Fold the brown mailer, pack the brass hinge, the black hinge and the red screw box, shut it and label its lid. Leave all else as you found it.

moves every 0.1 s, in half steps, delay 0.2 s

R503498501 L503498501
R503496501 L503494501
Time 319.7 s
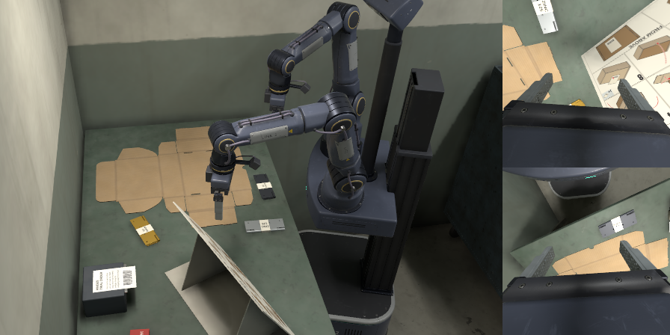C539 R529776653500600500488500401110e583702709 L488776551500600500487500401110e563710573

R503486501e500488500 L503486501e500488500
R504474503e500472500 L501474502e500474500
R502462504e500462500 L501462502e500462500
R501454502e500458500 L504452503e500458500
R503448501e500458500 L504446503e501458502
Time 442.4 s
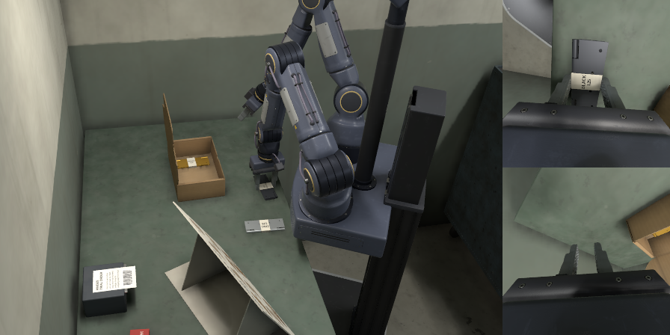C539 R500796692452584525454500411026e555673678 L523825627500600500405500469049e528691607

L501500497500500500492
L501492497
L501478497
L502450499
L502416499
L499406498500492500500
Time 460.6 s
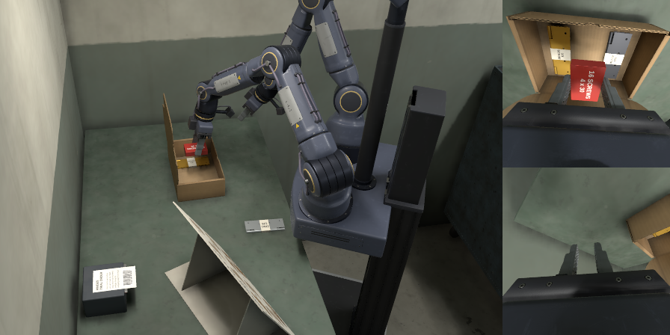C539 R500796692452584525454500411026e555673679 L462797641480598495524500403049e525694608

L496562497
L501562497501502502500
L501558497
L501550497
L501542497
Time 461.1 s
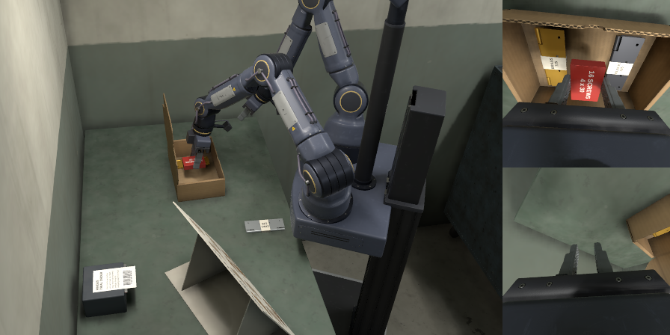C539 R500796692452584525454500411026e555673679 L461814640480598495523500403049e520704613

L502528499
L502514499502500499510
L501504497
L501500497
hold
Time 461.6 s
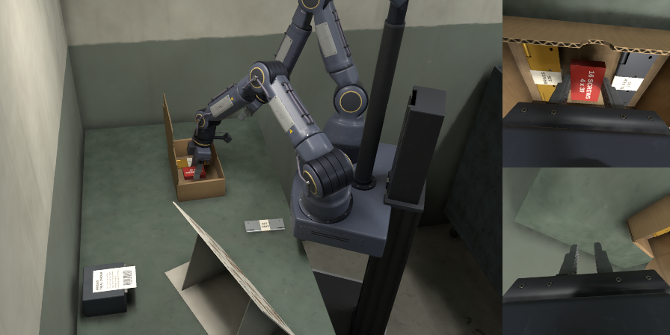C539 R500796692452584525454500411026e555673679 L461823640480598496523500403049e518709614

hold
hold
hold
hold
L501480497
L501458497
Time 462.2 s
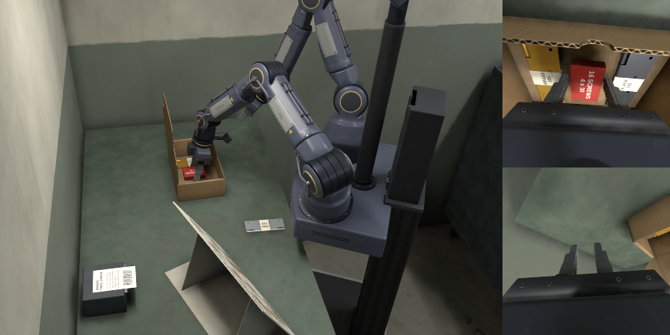C539 R500796692452584525454500411026e555673679 L461823640480598496523500403059e518709614

L505436497
L509424500
L509420500
L509420500
L509418500
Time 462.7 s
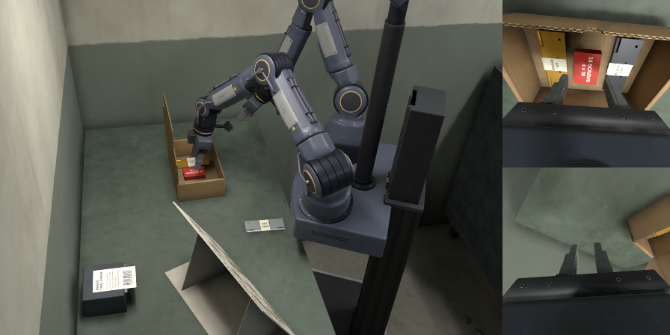C539 R500796692452584525454500411026e555673679 L462809640480598496523501403059e522700611

L508426498
L504456498
L502484499
hold
hold
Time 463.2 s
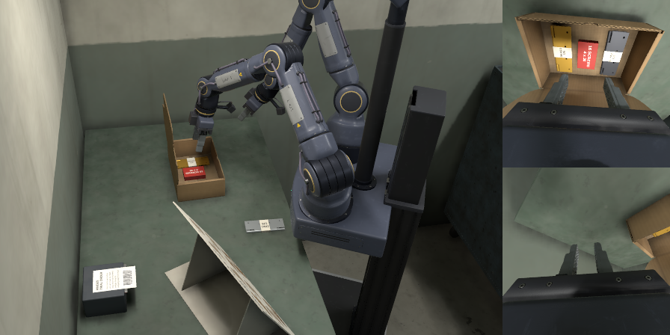C539 R500796692452584525454500411026e555673679 L463792641480598496523501403059e527689606

hold
B499494507
B498485519
B497474533
B496464546
B495455557
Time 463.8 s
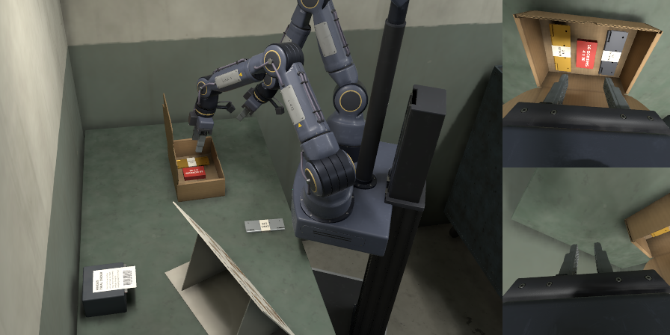C539 R498796692451584523457500410026e553673682 L463792639480598495527501404059e529689608

B495449565
B495446568
B495443573
B495443573
B495445570
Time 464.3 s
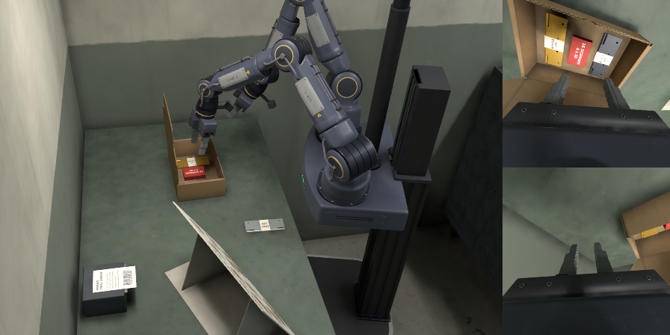C539 R488796694447584513477500403026e544673694 L464792635481598491546501411059e535689617

B496449565
B496456556
B496464546
B497473534
B498484521
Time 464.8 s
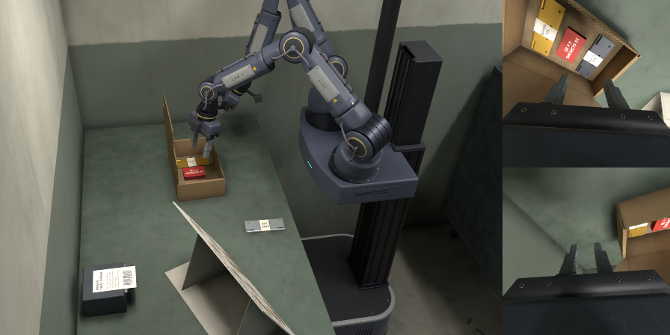C539 R474796693446584499502500400026e528673707 L466792630484598486567500426059e539689630

hold
hold
hold
hold
R492488502504486498506 L506492488494514501473
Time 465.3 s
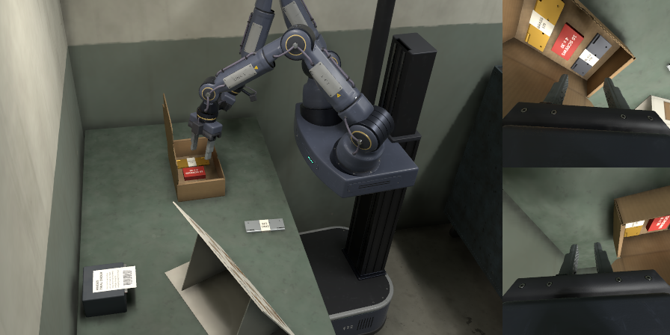C539 R471796691446584495509500400026e524673709 L467792628485598486572501431059e540689633

R484474499506470495500 L511486472490530503500
R483470497506464495500 L513484467489534501500
R484470499506466495500 L511486468491534500500
R480472501508466494500 L511486468491536500500
R479470499508464494500 L513484467491536500500
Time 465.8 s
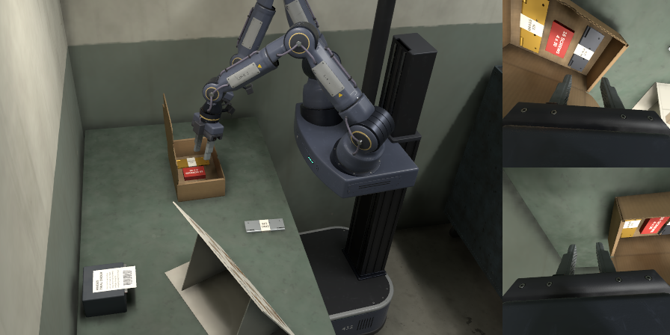C539 R467791692450586488529503404032e529670712 L469790623481597482556496417033e543685630

R481472498506464495500 L513484467493536499500
R481472498506466495500 L511486468495536498500
R479474497508466494500 L511486468496536497500
R476474496508466494500 L513484467497536499500
R476476496506466495500 L513484467500536500500
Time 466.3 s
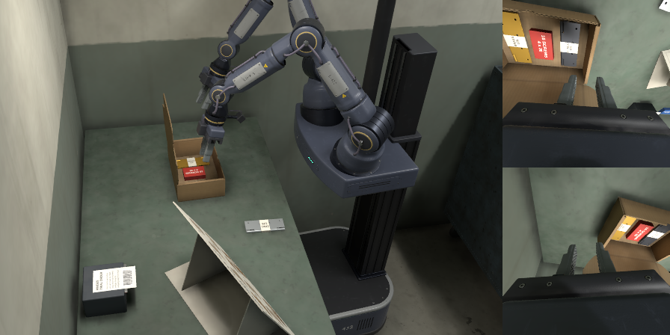C539 R461784692461590479559507420032e531669715 L471786615476596484524490404032e546679620

R476476496506466495500 L513484467504536498500
R475478494506464495500 L512484465505536497500
R474480492506466495500 L512486465506536499500
R472482493508466494500 L511486468507536501500
R472484493508466494500 L510486471510534502500
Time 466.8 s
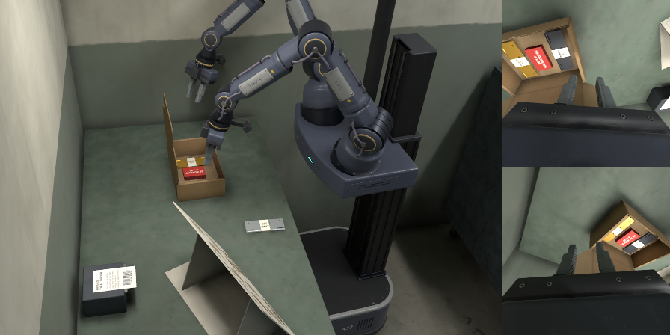C539 R454778691474593474583507444032e527672716 L474782606473596495490492401032e550674601

R472486492506466495500 L509484467512534503500
R471488490506466495500 L507484468512534503500
R472488489506466495500 L501486471512534503500
R471490490506466495500 L497486470513534505500
R471492490507466497500 L493486472516534506500
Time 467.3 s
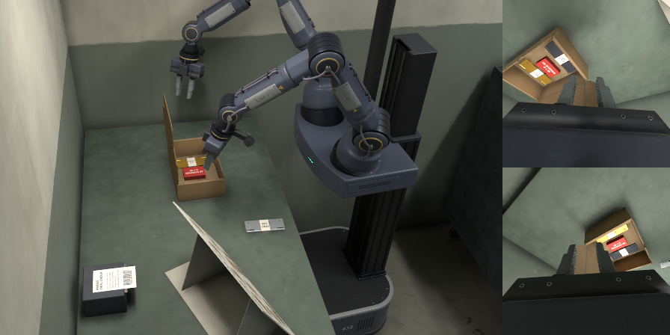C539 R446775689487596475596505471032e520676714 L476778598472595511461500408032e554674584

R470494488509466496500 L488486475516534506500
R471496490508466494500 L482488480514532506500
R470496488506466495500 L476490483512532507500
R463496487505470496500 L473490486508534507500
R462494485505474496500 L471492490503536507500
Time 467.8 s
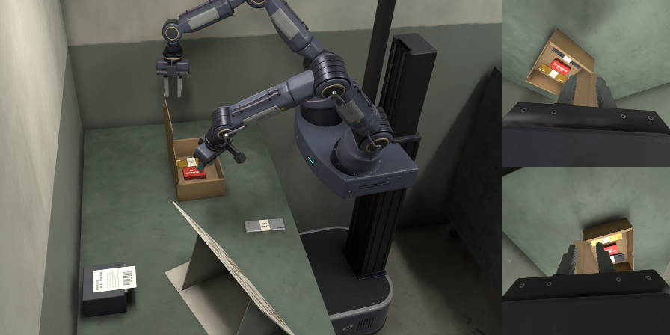C539 R437773686502598480600500508032e507687709 L472775591475590535432509428032e554683565

R475496490504484498500 L469494495502536508500
L468494498503536507500
L469494500503536505500
R504498503500500500500 L464496499501536506500
R503500501 L458496500501530506500
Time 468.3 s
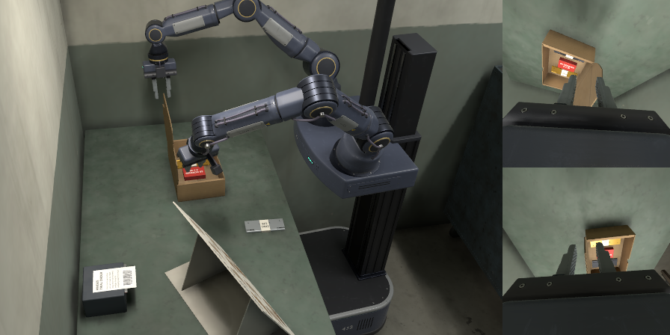C539 R430772683507598484597497523032e501694706 L464773588482588545412506452032e547691561

L454496502503526505500
L472498502502516504500
L492498502
hold
hold
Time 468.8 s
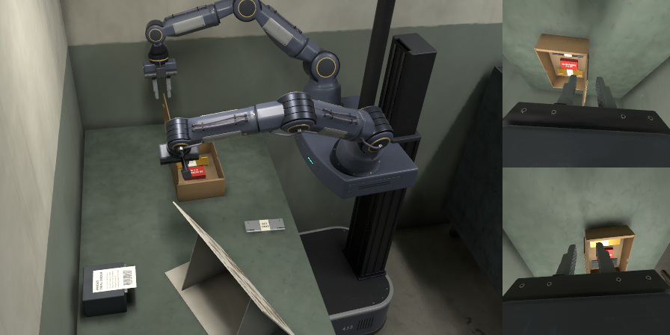C539 R430773683507598484597497523032e501694706 L453772588491586550403503477032e535704563

R504514485488500497500 L498514514499498498500
R506530471474502492500 L492530530
R507536468469502491500 L491536537499500498500
R508530470472502492500e482532513 L491532533
R507518479482500495500 L497520521
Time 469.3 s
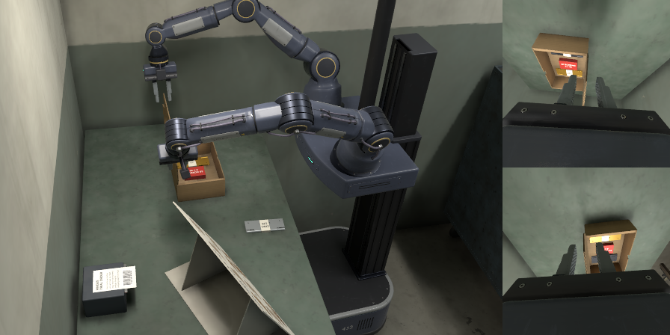C539 R431777679510595472597496523032e498698709 L452777592491587549403504476032e533706565

R505504491493500499500
hold
R503498501500500500468 L502498499500500500468
hold
L503498501
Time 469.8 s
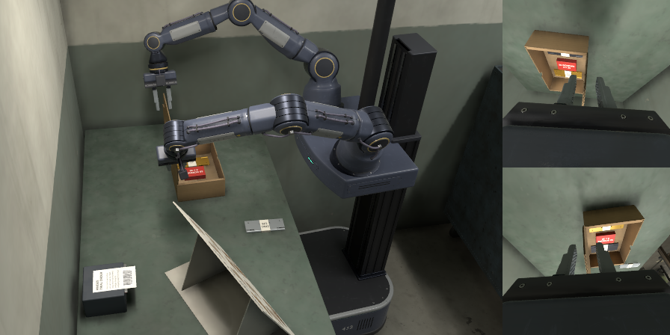C539 R432780675513591461597496523032e497700710 L451780596492587549403504476032e531708566

hold
hold
hold
hold
hold
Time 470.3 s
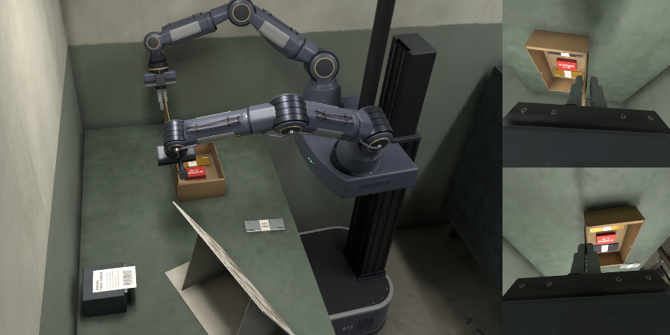C539 R431780676513591461597496523002e497700710 L450780596492587549403504476002e531708566

R506498499500502500500 L504498500500496500500
R513498500501514502500 L510498502500484500500
R521498501502528504500 L518498505499472503500
R525498501500534504500 L523498507498464505500
R522498500500534504500 L521498507500464504500
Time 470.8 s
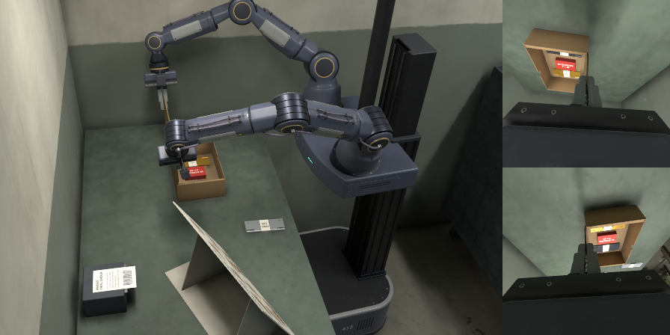C539 R432780676509591460599497515001e501695712 L451780596487587548405503469002e535702565

R521498499499536503500 L520500508499466503500
R521498499499536503500 L520500508499466503500
R523498498500536504500 L520500510500464504500
R522500496500536504500 L519500511500466504500
R522500496499536503500 L519500513499466503500
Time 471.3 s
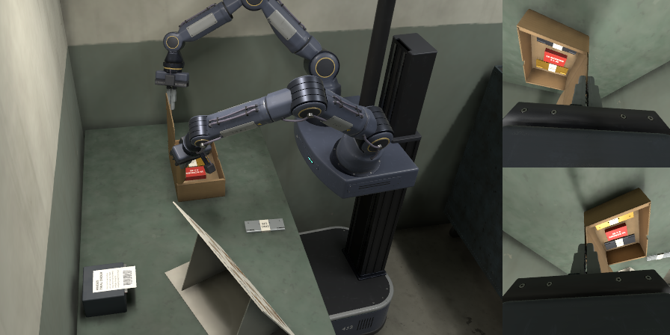C539 R438780676491591460598501482002e510685714 L457780599468586539421498439002e544690566

R521500497499534503500 L518500514499466503500
R520500495497534504500 L516500515500466504500
R519500493497536504500 L516502515502466504500
R519500493497536504500 L514502515502466504500
R519500493497534504500 L513502518502466504500
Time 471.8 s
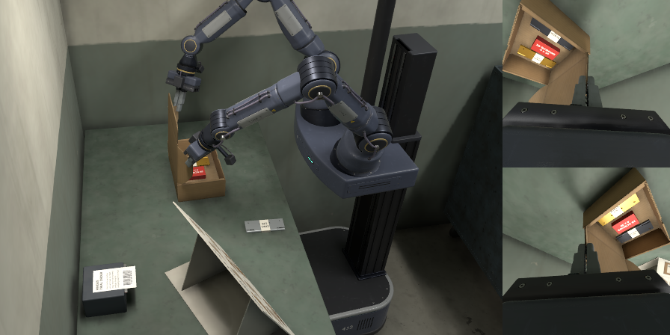C539 R443781675474589463587504450002e518678712 L461781602453584526446495416002e549681576

R518500491497536504500 L513502518502466504500
R515500490495536504500 L511502519503466505500
R516502488495534504500 L510502517503466505500
R515502490495534503500 L509502518503466505500
R514502489495536503500 L509502518503466505500
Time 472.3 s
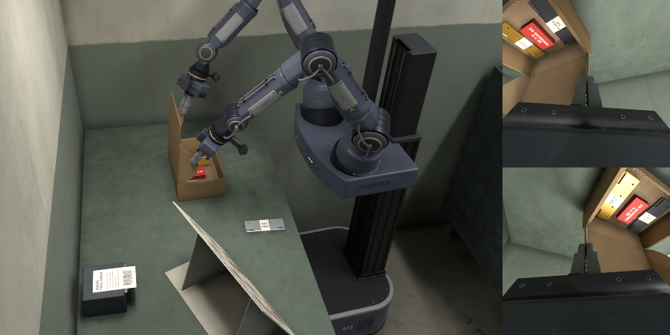C539 R447782672461587470568505426002e522674707 L463781606444582511474495404002e549675592

R514502489495536503500 L507502519504466505500
R514502487495534503500 L506502517504468505500
R513502485495536503500 L504504518505466506500
R511502486495534503500 L504504518505466506500
R510504489494532505500 L504504518503470507500
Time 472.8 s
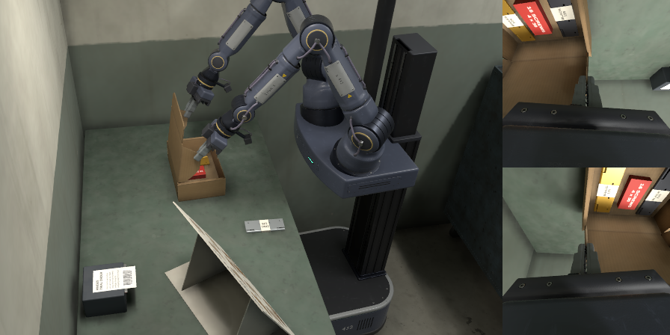C539 R451782669450585482536502407002e528671690 L465782611439579492511498401002e551676625

R516512497494520514500 L511510514500482518500
R524518504492508526500 L522518509496494529500
R527522509494500529500e454516562 L526522508493500532500e490518516
R525524506494500529500e448528539 L527524505492500530500
R522524505494500529500e443538510 L524526504494500529500
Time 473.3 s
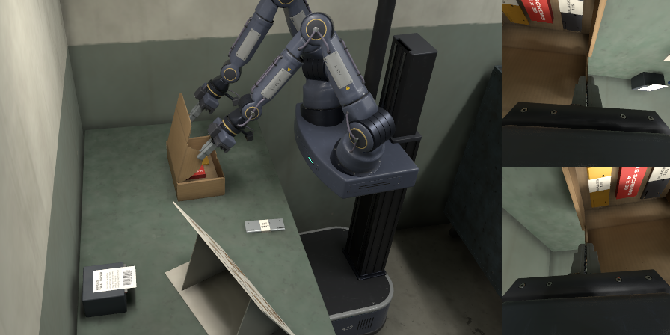C539 R455786668434574487518498402002e524673692 L468785614428567480528502404002e553683641

R522526505494500529500 L524528504495498531500
R520526504492502530500 L522530505493498532500
R519528502492502530500 L521532503493500532500
R516528501494500529500 L519532502493500532500
R514526502494500529500 L517530503494500529500
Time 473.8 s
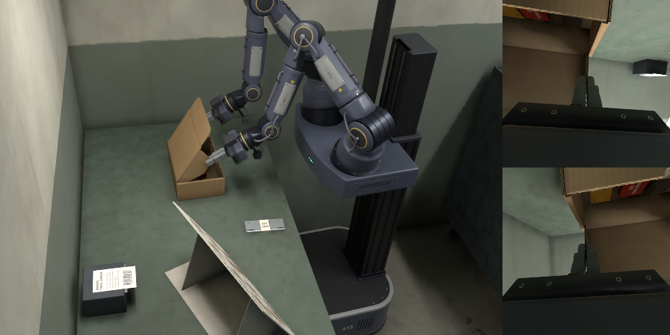C539 R461793669415550482519496402002e506689688 L473792616412541476528503404002e546699654

R510516502497500517500 L512520503497500517500
L505508502500500504500
L504504500
R502496499500502500500
hold
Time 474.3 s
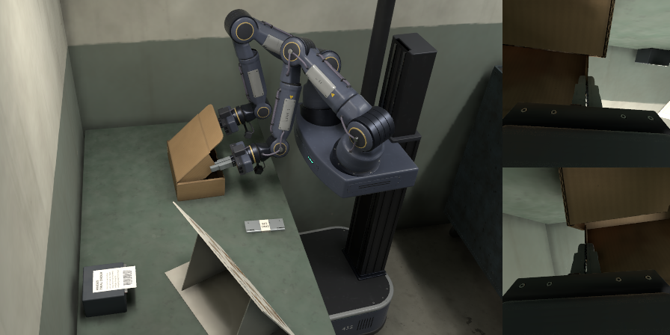C539 R463798669408534480520496402002e498702683 L476797616407524474528504404002e544711660

hold
hold
R502498499
R502498499500500500524
hold
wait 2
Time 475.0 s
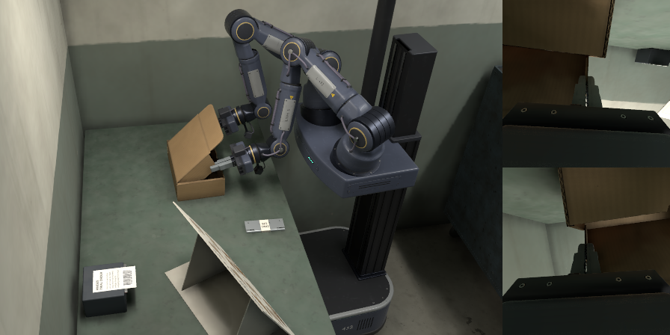C539 R463798669408534480520496402011e498702683 L476797616406524474527504404002e544711660

hold
hold
R519488507
R550472520
R558464532506498499500
R538466537515490499500
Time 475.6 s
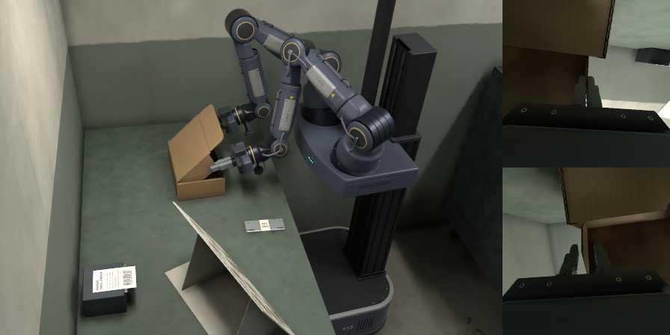C539 R465797670408534480520496402026e498701683 L476797616406524474527503404002e544712661

R517468536521484499500
R507474532526482499500
R502476528530482497500
R499474525530482497500
R497468521531480496500
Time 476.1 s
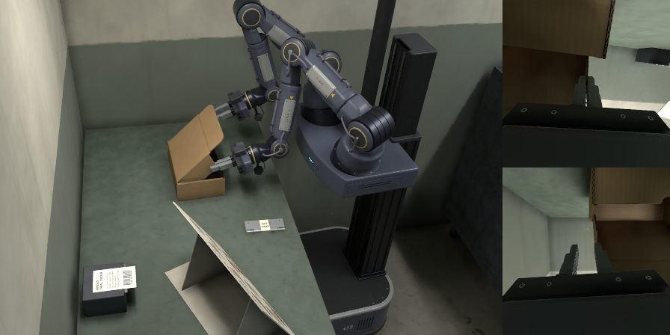C539 R473788680411540476532513406026e507687691 L476797616406524474527504404002e543712660

R498466519530480494500
R498462514528480493500
R497460508530480492500
R496458502529480491540
R496456497529480491540
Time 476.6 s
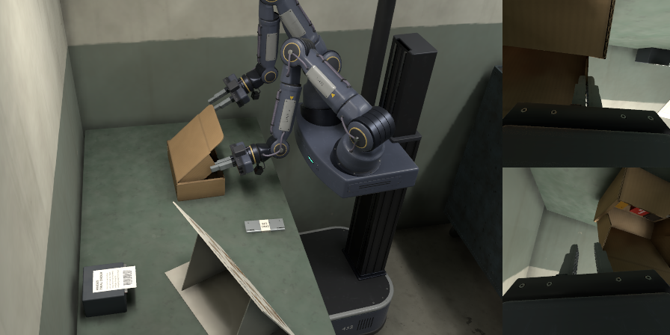C539 R472780685418550472548534419026e523673700 L476797616406524474527503404002e543712660

R495452494528480489540
R495454489526480485539
R495456480523478484500
R496462469521476483500
R496472460519476484500
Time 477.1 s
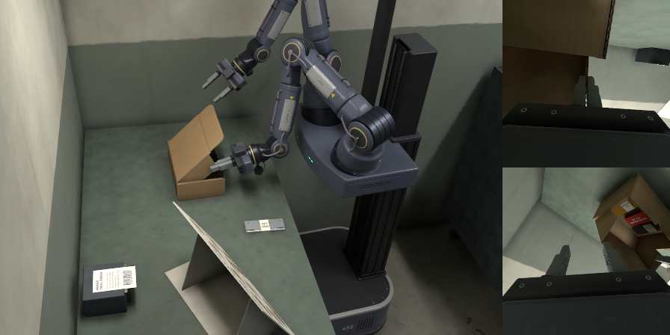C539 R470768685429565472566547441061e549662714 L476797616406524474528503404002e543712660

R494484452516476483500
R495496447513476481500
R497502444510474480500e459508484
R497504439506472480500
R497506435502470481500
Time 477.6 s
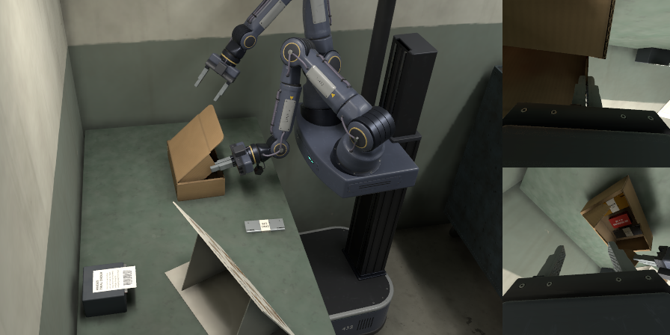C539 R467762672450581470586541469071e548664718 L476797616406524474528503404002e543712660

R496506440499470480500
R496506442498468481500
R496506442497468484500
R496504442500470487500
R496504442506470488500
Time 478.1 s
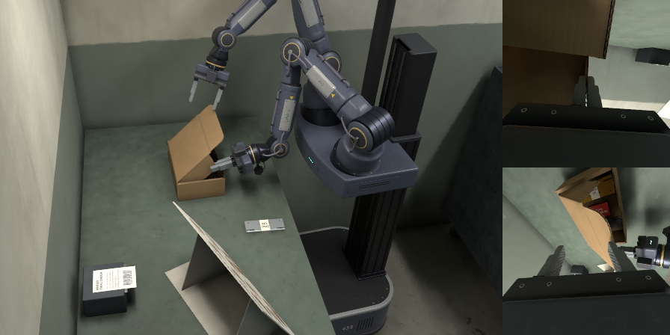C539 R466764656476588460597524496071e533668713 L476797616406524474528503404002e544712661

R495506444514470491500
R502510457514476493500
R519520480507486497500
R531530500
R533536509
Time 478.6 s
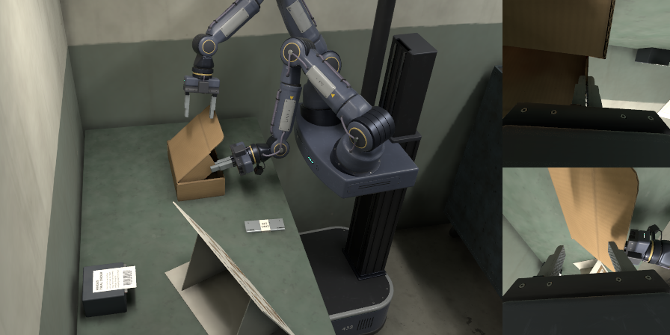C539 R465766643494593463597514521071e523673705 L476797616406524474528503404002e544712661

R528540507
R518544505
R510544502
R502538499
R499528498
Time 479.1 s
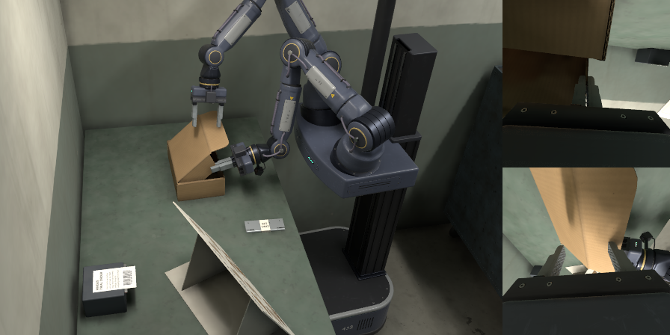C539 R471776644495593463596514523071e522674705 L476798616406523474528503404002e543713661

R499518498
hold
hold
L502498499502500499516
hold
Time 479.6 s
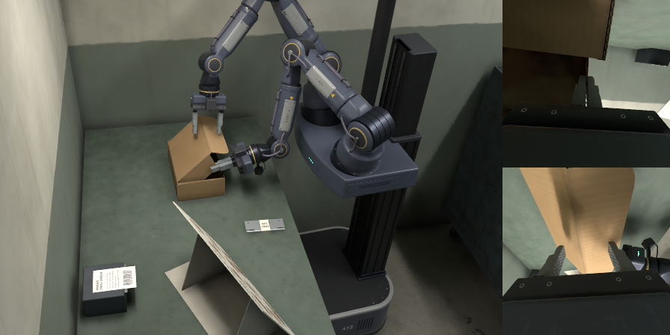C539 R471781644496593463596514523071e519676704 L476798616406524474528503404002e543712661

hold
hold
L504500498
L531502505
L564502509
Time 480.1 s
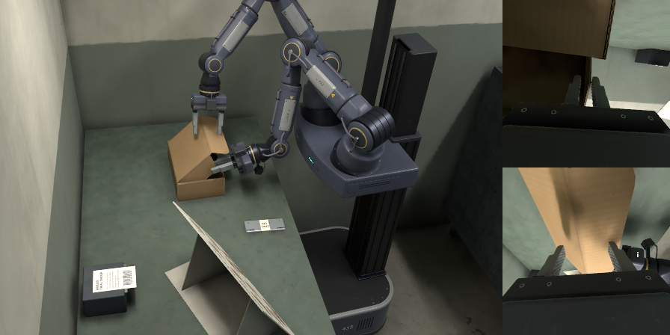C539 R471782644496593464596513524072e519676704 L476797616406524474528504404018e543712660

L567492477
L544478430
L519472411503502492500
L502470417506502480500
L477470438508500470500e499408420
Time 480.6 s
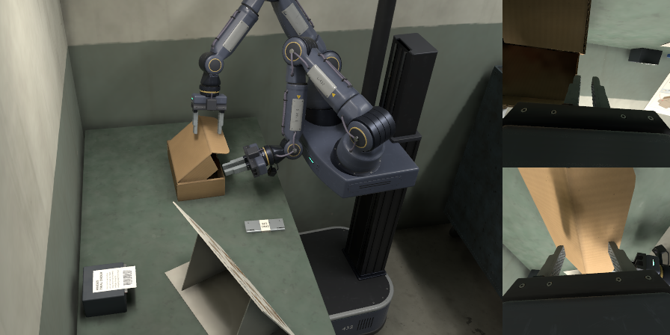C539 R471782644496593464596513524072e519676703 L488796611407525474528504404018e544711661

L451472457508500465500
L433478472508502465500
L429484481508502465500
L424488485507502463500
L424490490509502463500
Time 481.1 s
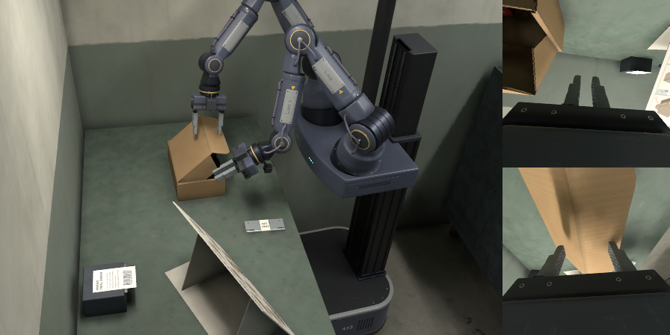C539 R471782644496593464596513524072e519676704 L477789595418552479527503404018e544686635

L425492492509500464500
L423492493508500465500
L429496505508502465500
L433498523508502465540
L445500542509502464540
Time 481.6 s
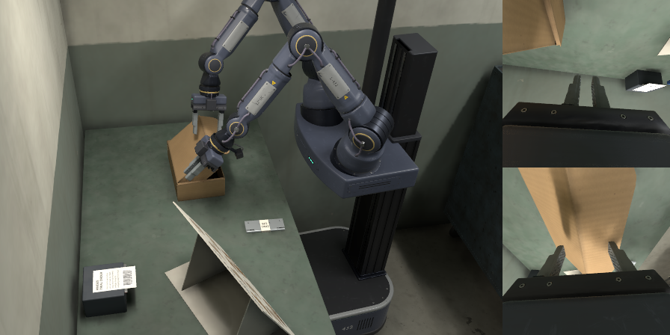C539 R471782644496593464596513524072e519676704 L457787593437576484526501404018e542681616

L459504562509502463540
L472508571508502465540
L477510577509502464540
L482520573509502464540
L486532567509502467539
